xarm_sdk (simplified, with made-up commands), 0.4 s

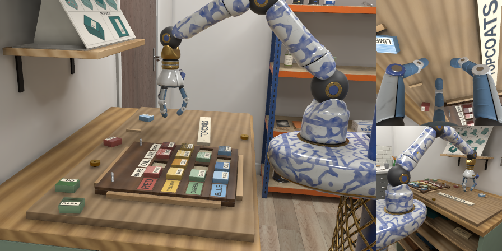R 571 -61 78, 0 3 -100, -67 74 2, 49, tips 0 -33 147, 28 17 146, -28 16 147. Base. Camera 334 1241 418, 12 -95 -28, -99 -14 3
arm.set_servo_cartesian([571.1, -61.2, 77.5, 178.6, 1.1, -138.1])
arm.set_gripper_position(296)
arm.move_thumb(0.0, -32.9, 146.7)
arm.move_index(28.1, 16.6, 146.3)
arm.move_middle(-28.4, 16.3, 146.9)
base.move(0.0, 0.0, 0.0)

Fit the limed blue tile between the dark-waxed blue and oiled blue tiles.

arm.set_servo_cartesian([642.9, -138.3, 77.8, 178.5, 1.7, -119.9])
arm.set_gripper_position(299)
arm.move_thumb(0.0, -33.0, 146.7)
arm.move_index(28.2, 16.6, 146.3)
arm.move_middle(-28.5, 16.3, 146.9)
